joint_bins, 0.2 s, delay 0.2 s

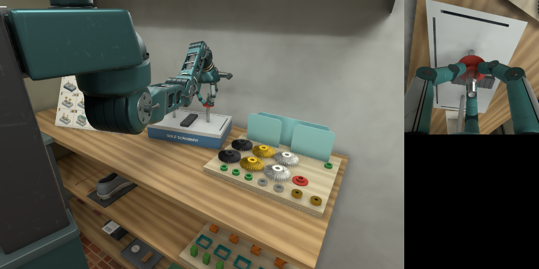R joints -35 72 47 -15 -82 -159, 627 345 983, 0 0 -100, -98 -19 0, 21, tips 0 -19 151, 17 10 151, -16 9 151. Torso joints 557. Base. Camera -101 -460 1366, 58 68 -45, 76 -65 0

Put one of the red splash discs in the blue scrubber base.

128 124 126 128 134 130 11 128 122 132 136 132 133 122 131 132 128 128 128 128
